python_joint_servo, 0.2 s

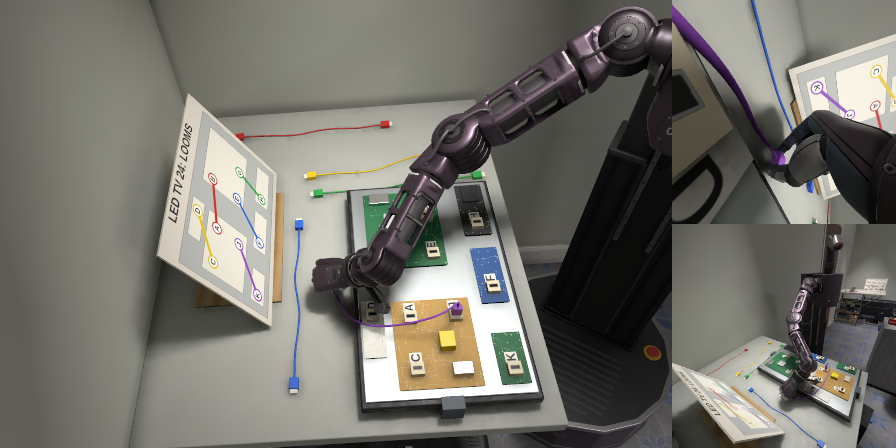R joints 49 42 -64 44 21 -69 59, 503 -502 12, -39 -33 -86, 65 -76 0, 8, tips 13 22 105, 13 49 106, 5 37 54, -8 34 49, -18 34 44. Torso joints 752. Base. Camera 1019 -71 1040, -50 -38 -78, -55 83 -6
arm.servo_j([0.848, 0.725, -1.123, 0.772, 0.362, -1.208, 1.037])
arm.gripper.move(0.008)
arm.move_thumb(0.013, 0.022, 0.105)
arm.move_index(0.013, 0.049, 0.106)
arm.move_middle(0.005, 0.037, 0.054)
arm.move_ring(-0.008, 0.034, 0.049)
arm.move_little(-0.018, 0.034, 0.044)
torso.move(0.752)
base.move(0.000, 0.000, 0.000)

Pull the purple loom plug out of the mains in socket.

arm.servo_j([0.843, 0.732, -1.122, 0.789, 0.362, -1.216, 1.042])
arm.gripper.move(0.000)
arm.move_thumb(0.014, 0.031, 0.103)
arm.move_index(0.015, 0.041, 0.103)
arm.move_middle(0.005, 0.038, 0.054)
arm.move_ring(-0.009, 0.034, 0.048)
